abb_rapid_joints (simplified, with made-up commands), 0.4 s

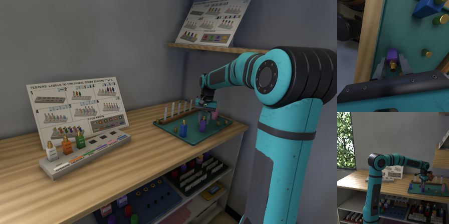R joints 16 5 104 0 71 19, 665 -175 72, 0 1 -100, 58 81 0, 34. Camera -93 339 488, 86 -34 -38, -35 -94 5
MoveAbsJ [16.3,4.6,103.9,0.3,71.5,19.3], v10, fine, tool0;
g_MoveTo 34.0;

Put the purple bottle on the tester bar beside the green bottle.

MoveAbsJ [16.3,4.7,104.0,0.4,71.3,19.3], v10, fine, tool0;
g_MoveTo 0.0;
